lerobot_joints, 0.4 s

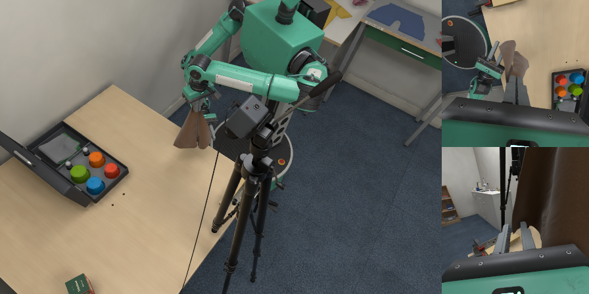R joints 33 17 -59 103 -118 17 -29, 535 163 211, 34 94 -2, 94 -33 9, 20. L joints 123 30 -112 93 -62 85 -35, 598 134 416, 0 0 -100, 100 -2 0, 2. Torso joints 619. Base. Camera 1139 850 1418, -41 -42 -81, -80 59 11
{"right_j1.pos": 32.8, "right_j2.pos": 17.2, "right_j3.pos": -59.2, "right_j4.pos": 103.4, "right_j5.pos": -117.8, "right_j6.pos": 16.6, "right_j7.pos": -29.0, "right_grip.pos": 19, "left_j1.pos": 123.0, "left_j2.pos": 29.6, "left_j3.pos": -111.6, "left_j4.pos": 92.5, "left_j5.pos": -61.9, "left_j6.pos": 85.3, "left_j7.pos": -35.0, "left_grip.pos": 2, "t1.pos": 619.0, "forward.pos": 0.0, "left.pos": 0.0, "turn_left.pos": 0.0}

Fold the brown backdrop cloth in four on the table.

{"right_j1.pos": 32.8, "right_j2.pos": 17.2, "right_j3.pos": -59.1, "right_j4.pos": 103.4, "right_j5.pos": -117.8, "right_j6.pos": 16.6, "right_j7.pos": -29.0, "right_grip.pos": 19, "left_j1.pos": 123.0, "left_j2.pos": 29.6, "left_j3.pos": -111.6, "left_j4.pos": 92.5, "left_j5.pos": -61.9, "left_j6.pos": 85.3, "left_j7.pos": -35.0, "left_grip.pos": 0, "t1.pos": 618.9, "forward.pos": -0.1, "left.pos": 0.0, "turn_left.pos": 0.0}
